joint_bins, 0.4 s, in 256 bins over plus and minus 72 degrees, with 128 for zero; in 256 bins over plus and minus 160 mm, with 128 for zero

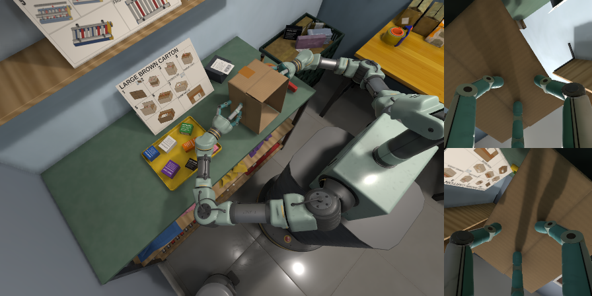R joints 56 52 -62 87 -35 58 -19, 552 -142 986, 18 98 0, -98 18 -4, 65, tips 0 -40 147, 37 19 146, -35 19 146. L joints 61 48 -72 93 -26 43 -19, 552 72 986, 19 -98 0, 98 19 4, 57, tips 0 40 147, 30 -19 146, -30 -18 146. Torso joints 306. Base. Camera 165 466 1782, 33 -24 -91, -68 -73 -5

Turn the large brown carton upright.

139 135 111 137 129 113 176 113 128 128 128 126 128 128 128 128 128 144 132 107 136 135 112 173 145 128 128 128 130 127 128 124 127 128 128 128 128 128
